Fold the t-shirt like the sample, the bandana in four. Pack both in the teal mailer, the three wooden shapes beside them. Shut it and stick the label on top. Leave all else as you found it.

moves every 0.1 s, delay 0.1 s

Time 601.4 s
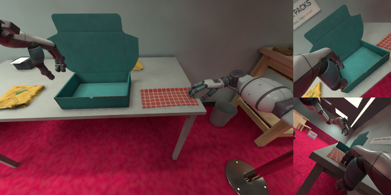C542 R580624388444583498417444496067t521516653i530602654m506604654e640579286 L404561356500600500491500400039t521472654i530412655m506412654e335536241 E495542

R504501501500500502500t500503500i500495500m500495500
R505501501500500502500i500498500m500499500
R505500500500500502500t500509499i500493500m500497500
R505500500500500502500t500501500i500498500
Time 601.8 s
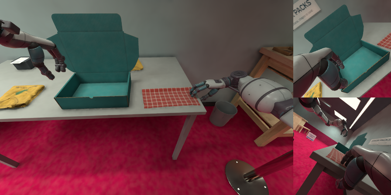C542 R582624388441581498419441496061t521519653i530600655m506601655e640580286 L404561356500600500491500400039t521472654i530412655m506412654e335536241 E495542

R505500501500500502500t500502500i500495500m500495500
R505500501500500502500t500500501i500495500m500495500
R504500501500500502500t500502500m500495500
R504500500500500502500t500503500i500495500m500495500
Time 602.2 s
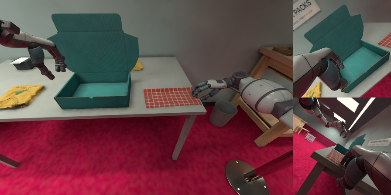C542 R584624388439579498421439496053t521522653i530596655m506596655e639581286 L404561356500600500491500400039t521472654i530412655m506412654e335536241 E495542

R505500500500500503500t500503500i500495500m500495500
R505500501t500503500i500497500m500498500
R504501501500500502500t501512498i500492499m500496499
R504500501500500502500t500501500i500497500m500497500
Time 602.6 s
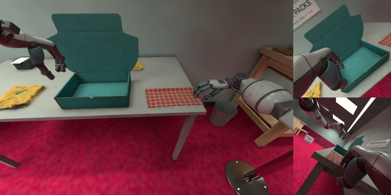C542 R586624389436577498423436496044t522528653i530591655m506592655e638582287 L404561356500600500491500400039t521472654i530412655m506412654e335536241 E495542

R504500500500500503500t500502500i500495500m500495500
R504500500t499497501i500499500m500499500
R503501501499500501500t500507499i500495499m500498499
Rt500499500i500498500m499499500
